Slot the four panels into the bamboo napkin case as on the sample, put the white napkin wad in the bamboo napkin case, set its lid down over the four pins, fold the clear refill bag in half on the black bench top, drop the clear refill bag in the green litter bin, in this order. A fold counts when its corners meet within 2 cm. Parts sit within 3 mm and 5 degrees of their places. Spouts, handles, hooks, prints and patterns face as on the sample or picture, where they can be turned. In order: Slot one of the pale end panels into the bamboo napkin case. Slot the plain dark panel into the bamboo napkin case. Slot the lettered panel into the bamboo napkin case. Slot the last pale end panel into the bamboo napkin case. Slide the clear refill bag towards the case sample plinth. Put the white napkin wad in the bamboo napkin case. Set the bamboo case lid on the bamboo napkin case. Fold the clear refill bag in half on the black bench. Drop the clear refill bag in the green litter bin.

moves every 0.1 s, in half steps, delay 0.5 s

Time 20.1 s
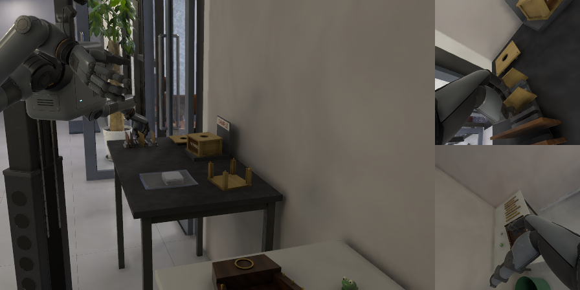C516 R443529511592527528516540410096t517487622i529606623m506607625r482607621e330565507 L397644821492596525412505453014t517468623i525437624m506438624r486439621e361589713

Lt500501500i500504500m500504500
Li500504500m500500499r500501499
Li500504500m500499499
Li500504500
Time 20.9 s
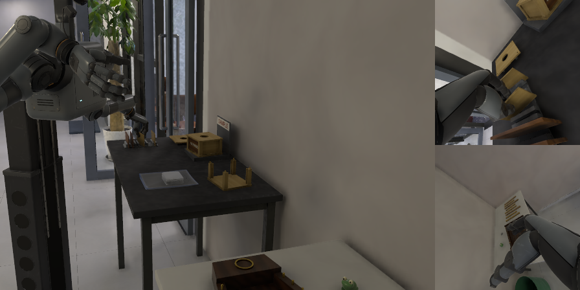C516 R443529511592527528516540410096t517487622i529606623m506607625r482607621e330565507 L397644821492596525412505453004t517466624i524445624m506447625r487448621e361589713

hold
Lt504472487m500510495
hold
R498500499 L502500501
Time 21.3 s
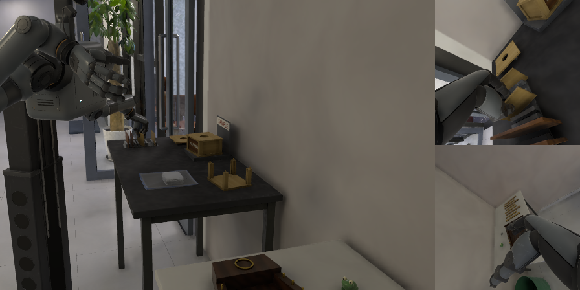C516 R443529511592527528516540410096t517487622i529606623m506607625r482607621e330565507 L397644821492596525412505453000t517463623i524447624m506448624r487448621e361589713

hold
hold
L501500503
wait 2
L500490500
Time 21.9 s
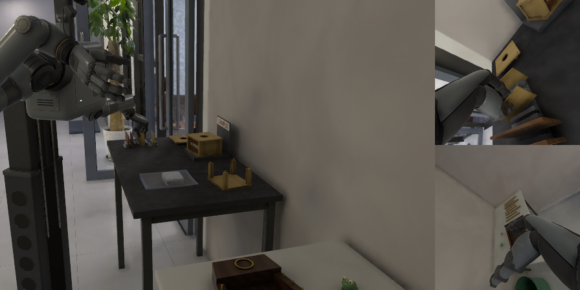C516 R443529511592527528516540410096t517487622i529606623m506607625r482607621e330565507 L397644821492596525412505453000t517463623i524447624m506448624r487448620e361589713

L500476500
L499454502
L499436502e489496500
R501500498 L500428500e489494500
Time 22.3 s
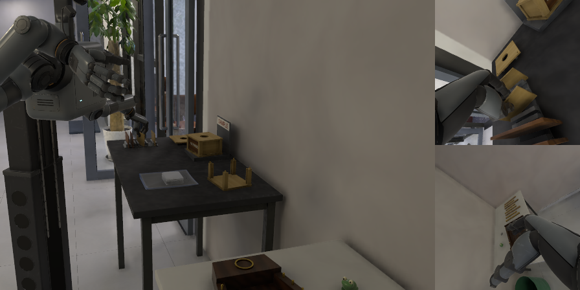C516 R443529511592527528516540410096t517487622i529606623m506607625r482607621e330565507 L397644821492596525412505453000t517463623i524447624m506448624r487448620e361589714

R503500499 L498430499
R502500501 L498446499
L497468501
L499486502
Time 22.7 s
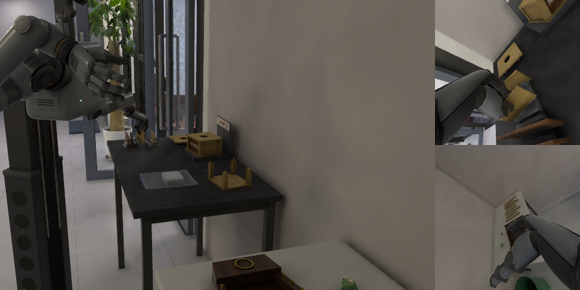C516 R443529511592527528516540410096t517487622i529606623m506607625r482607621e330565507 L397637821492596525412505453000t517462623i524447624m506448624r487448620e359588714

L502496501
hold
hold
L512494485501506498500
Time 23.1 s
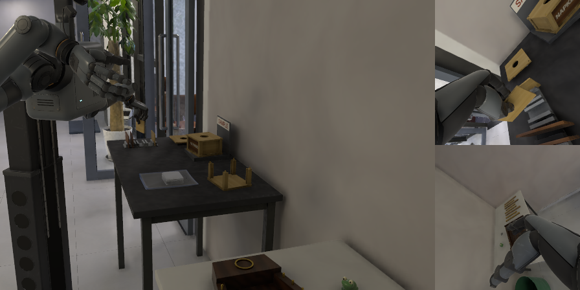C516 R443529511592527528516540410096t517487622i529606623m506607625r482607621e330565507 L397624821492596526412505453000t517462623i524447624m506448624r487448620e357586714

L526488469501512496500
L534484457501516496500
L541484449500520494500m500511494
L552480438501524492500
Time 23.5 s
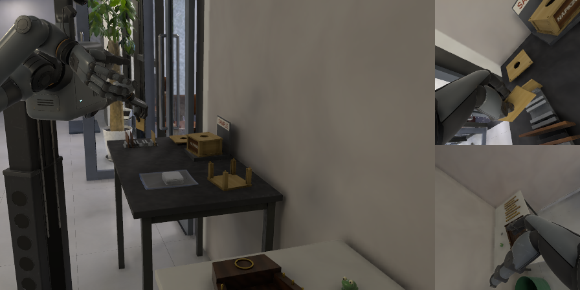C516 R443529511592527528516540410096t517487622i529606623m506607625r482607621e330565507 L397623821492596525412505453000t517462623i524447624m506448624r487448620e357586715

L560478428501528492500
L564478421499530491500
L567480420499532491500
L567482420499532491500e505514480
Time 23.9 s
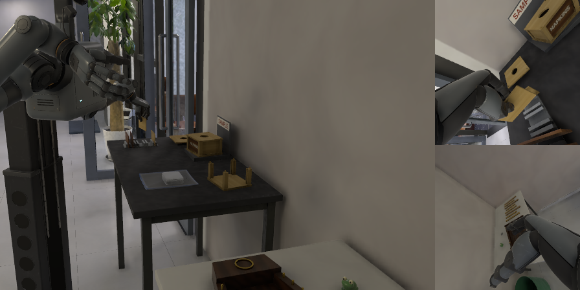C516 R443529511592527528516540410096t517487622i529606623m506607625r482607621e330565507 L402621815496596527409507460000t517462623i524447624m506448624r487448620e355588712

L569484420499532491500e509514482
L569486420497532490500e509512486
L569488420497532490500
L569490420497532490500
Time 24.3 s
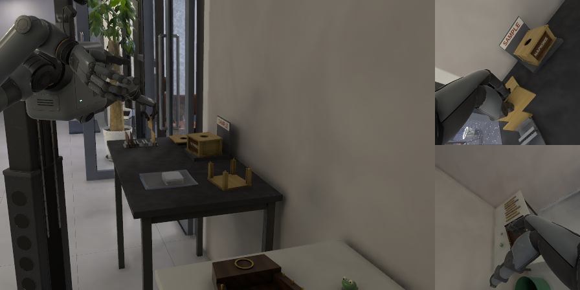C516 R443529511592527528515540410096t517487622i529606623m506607625r482607621e330565507 L417616798508596527403514482000t517462623i524447624m506448624r487449620e353591704

L569492420497532490500
L569494420497532490500
L569496420497532490500
L569500420497532490500
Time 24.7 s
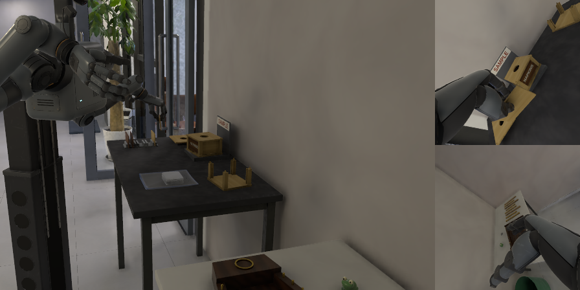C516 R443529511592527528515540410096t517487622i529606623m506607625r482607621e330565507 L430613783519595524402519502000t517462623i524447624m506448624r487449620e354594701

L569502420497532490500
L569502420497532490500
L568504422496532492500e538510501
L568508422496532492500e544512503
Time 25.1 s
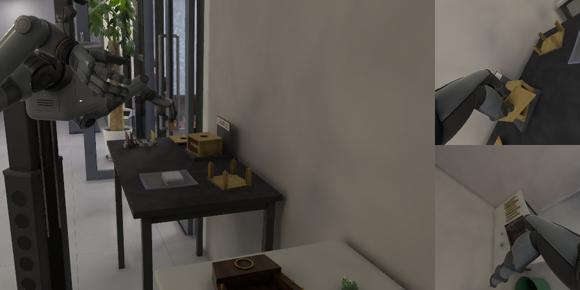C516 R443529511592527528516540410096t517487622i529606623m506607625r482607621e330565507 L446611765530594516407526525000t517462623i524447624m506448624r487449620e357596700

R500500500 L568510422496532492500
L568512422494532492500
L570512423495532490500
L568516422496532492500
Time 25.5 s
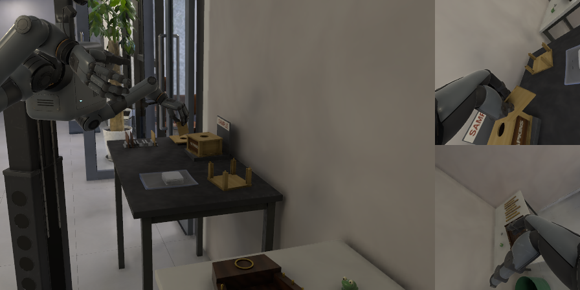C516 R443529511592527528516540410096t517487622i529606623m506607625r482607621e330565507 L461611747539592506417532546000t517462623i524447624m506448624r487449620e362598700

L568518422496530492500
L567520424494530492500
L567520426494530492500t504473488m500512493
L557520435496526494500
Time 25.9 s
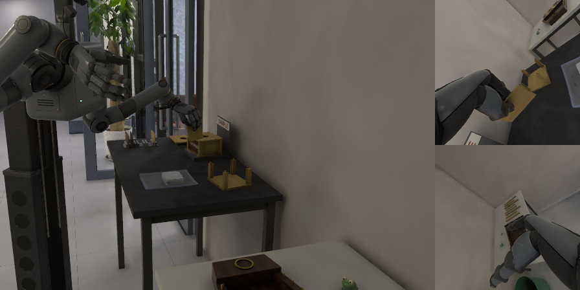C516 R443529511592527528516540410096t517487622i529606623m506607625r482607621e330565507 L476613730544589493433538563000t517462623i524447624m506448624r487449620e372600701

L547518447496520494500
L538514458498516495500
L529510466499514497500
L516506480498508499500
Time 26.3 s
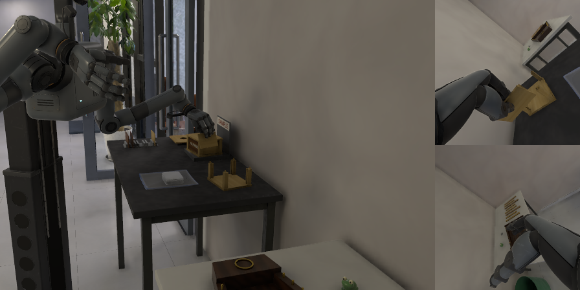C516 R443529511592527528516540410096t517487622i529606623m506607625r482607621e330565507 L492617712547586480452544576000t517462623i524447624m506448624r487449620e384601702

hold
hold
hold
hold
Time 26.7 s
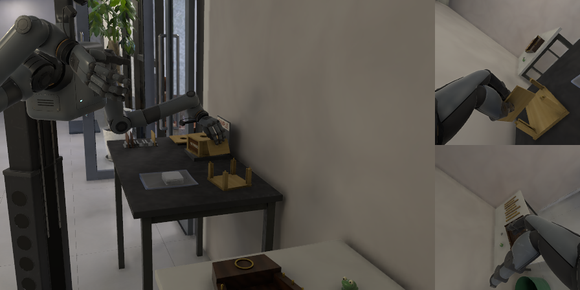C516 R443529511592527528516540410096t517487622i529606623m506607625r482607621e330565507 L504621699546583469468548582000t517463623i524447624m506448624r487449620e397600702

hold
L501500498
hold
R498500499 L499500497
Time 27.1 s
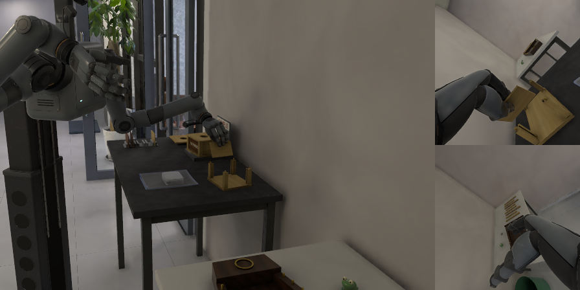C516 R443529511592527528516540410096t517487622i529606623m506607625r482607621e330565507 L505622697545583467470549582000t517463623i524447624m506448624r487449620e398600701

hold
hold
L501506503502502501500
L503512503504504501500
L503518503
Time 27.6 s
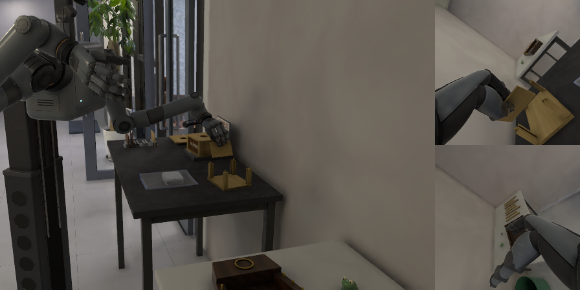C516 R443529511592527528516540410096t517487622i529606623m506607625r482607621e330565507 L505622697545583467470549582000t517463623i524447624m506448624r487449620e398600701

L503520503503502499500
R502500501 L501516503m500512493r500501500
L499512502502500501500
L498508499
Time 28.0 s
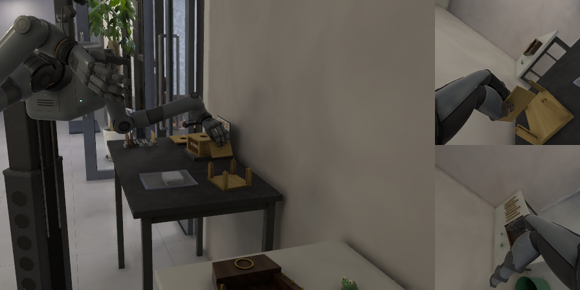C516 R443529511592527528516540410096t517487622i529606623m506607625r482607621e330565507 L505623697544584468471548583000t517463623i524447624m506448624r487449620e399600702

L498506499r500503499
L496504499
hold
L495500502
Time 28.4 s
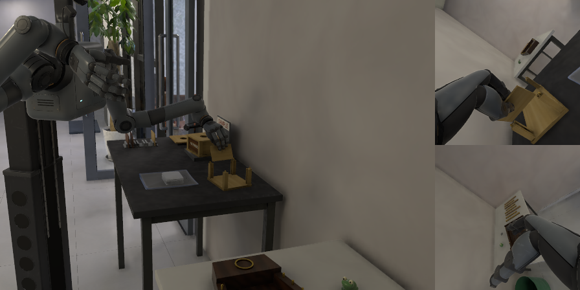C516 R443529511592527528516540410096t517487622i529606623m506607625r482607621e330565507 L505627698544584468472547584000t517463623i524447624m506448624r487449620e399600702

L496500505502500501500
L501500503509500505500
L506498494516500508500
L509496486524500511500e508498501
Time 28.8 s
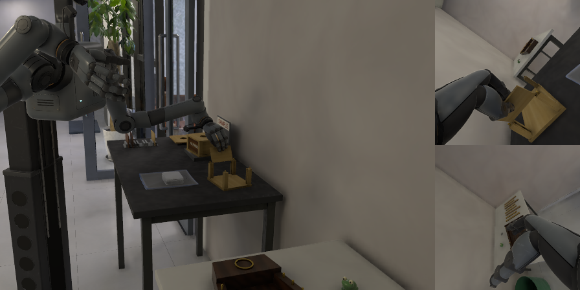C516 R443529511592527528516540410096t517487622i529606623m506607625r482607621e330565507 L505628698544584469471546584000t517463623i524447624m506448624r487449620e399600702

L508498484527500514500
L509500482529500514500
L509504482529500514500
L508506484527500514500
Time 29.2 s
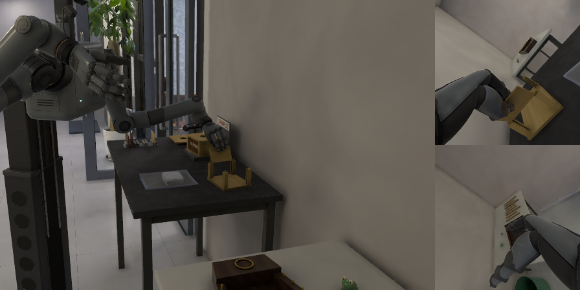C516 R443529511592527528516540410096t517487622i529606623m506607625r482607621e330565507 L504628698542586471471543585000t517463623i524447624m506449624r487450620e399600702

L507506486524500511500
L505504491514500507500
L501502496506500502500
L500500500
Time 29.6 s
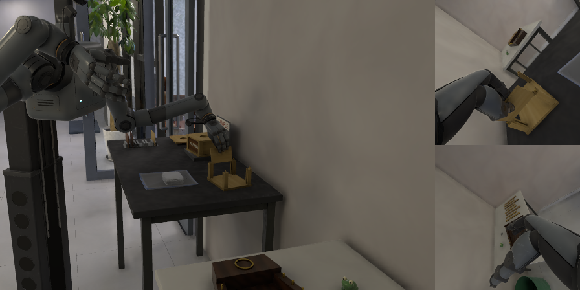C516 R443529511592527528516540410096t517487622i529606623m506607625r482607621e330565507 L506628696534593488468523592000t517463623i524447624m506449624r487450620e401599703

hold
L500500500
L500510500
L501520498502500501500
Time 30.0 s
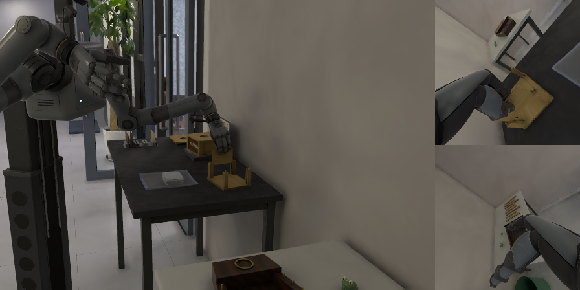C516 R443529511592527528516540410096t517487622i529606623m506607625r482607621e330565507 L507630693526597504466505594000t517463623i524447624m506449624r487450620e404597704

L499534497503500503500
L499544497504500501500
R498500499 L501546498504500501500
L501540498504500501500
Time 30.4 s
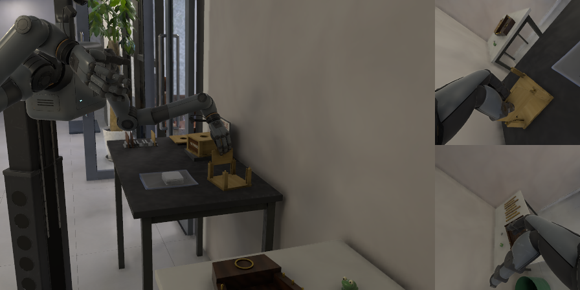C516 R443529511592527528516540410096t517487622i529606623m506607625r482607621e330565507 L507630693526596505466505594000t517463623i524447624m506449624r487450620e404598704

L501528498
L500518500
hold
hold
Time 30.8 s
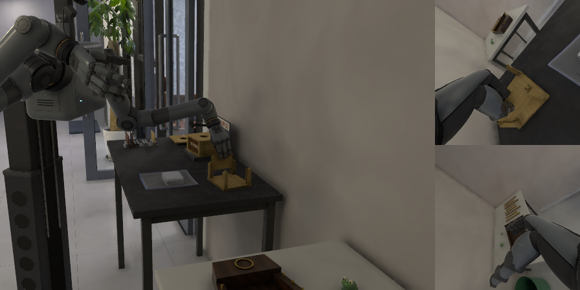C516 R443529511592527528516540410096t517487622i529606623m506607625r482607621e330565507 L507637693525597506466503594000t517463623i524447624m506449624r487450620e404598703

hold
Lt502486495i499508497m500506497r500501500
Lt501500500i500501500m500501500r500501500
Lt500501500i500499500m500499500r500499500
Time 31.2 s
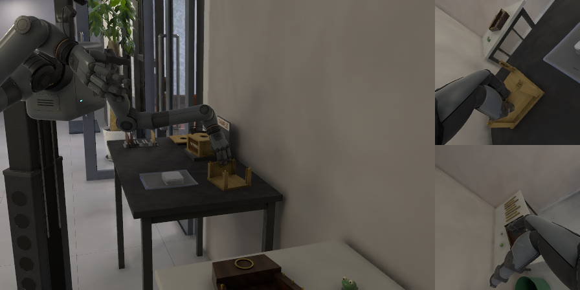C516 R443529511592527528516540410096t517487622i529606623m506607625r482607621e330565507 L508643693524597508466501594000t517463623i524447624m506449624r487450620e404598702

Lt500501500i500498500m500498500r500498500
Lt500501500i500498500m500497500r500497500
Lt500502500i500497500m500497500r500496500
Lt499506500i501494500m500492500r499492500
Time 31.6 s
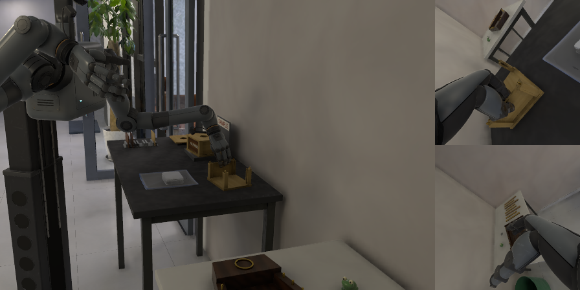C516 R443529511592527528516540410096t517487622i529606623m506607625r482607621e330565507 L508644693524597508466501594000t517463623i524446624m506449624r487450620e404598702

Lt499505500m500492500r499491500
Lt499502500i500495500r499492501
hold
L500494500
